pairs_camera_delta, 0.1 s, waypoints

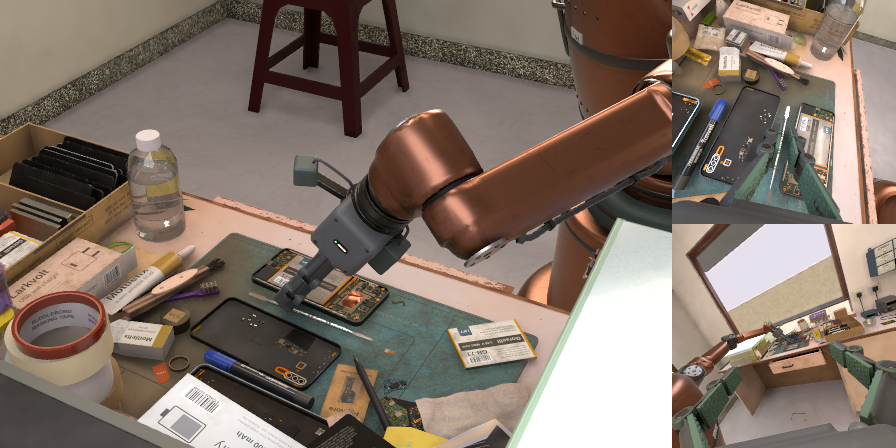R 78 -615 1500, -18 62 -77, -97 2 24, 138. L -46 76 987, -49 51 71, 51 -49 71, 12. Camera 1419, -1 -82 -57

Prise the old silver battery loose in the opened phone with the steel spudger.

R: position x=+1 y=+0 z=+0 | L: position x=+0 y=+8 z=+5 rotation rx=-0.2 ry=+0.1 rz=+0.3
